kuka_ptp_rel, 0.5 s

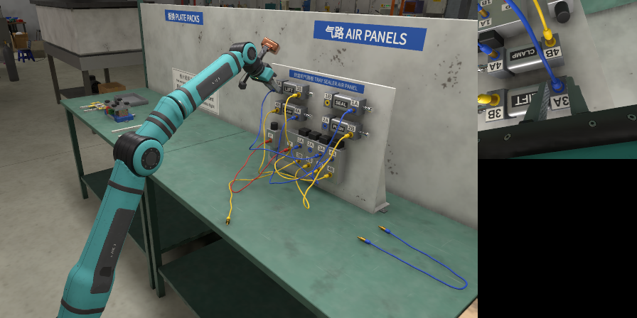R joints -34 26 43 -10 64 13, 875 510 1238, 69 27 -67, -37 93 0, 28. Base. Camera 318 -902 1597, 25 88 -41, 96 -28 0

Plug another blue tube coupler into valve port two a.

PTP_REL {A1 1.74, A2 -5.47, A3 2.32, A4 1.63, A5 2.84, A6 -2.29}
